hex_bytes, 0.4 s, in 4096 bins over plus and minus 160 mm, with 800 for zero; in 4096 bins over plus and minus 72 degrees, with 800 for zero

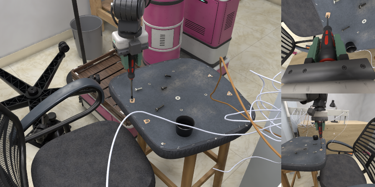R -36 565 742, 0 100 0, 92 0 39, 30. Camera 1399, -1 69 73, 100 1 0

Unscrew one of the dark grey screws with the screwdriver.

8057F77FF7F9805294FFF
